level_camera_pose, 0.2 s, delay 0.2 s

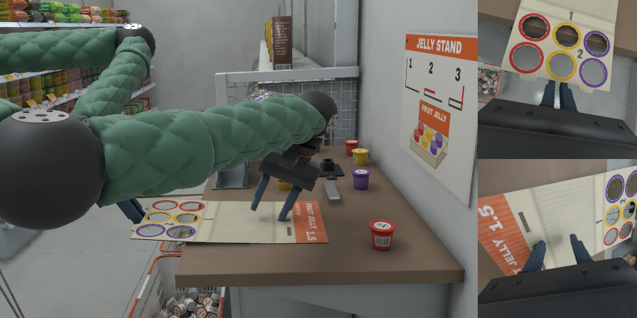R 42 348 784, -42 91 3, -91 -42 6, 49. L -220 366 802, 51 86 -3, -7 0 -100, 10. Base. Camera 375, -2 29 96, 100 5 0
R510587446458591503409458506049 L445592450551586497493500400010 B500500500

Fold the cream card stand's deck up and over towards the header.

R510588446458591503410458506049 L448579450555584497493500400010
